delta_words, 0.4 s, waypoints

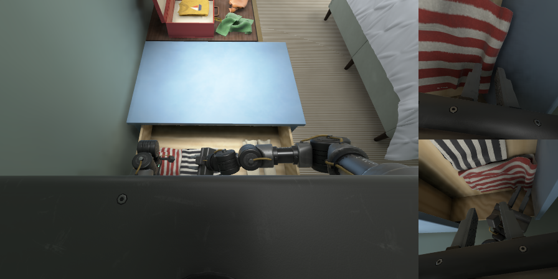R -72 729 214, -65 73 21, -14 16 -98, 35. L -253 848 154, -1 88 -48, -1 -48 -87, 22. Base. Head 0 66. Camera 1547, 0 91 41, 100 0 0

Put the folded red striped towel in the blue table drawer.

R right 0 L up 40 away 13 tipaway 8 open 12 B500500500
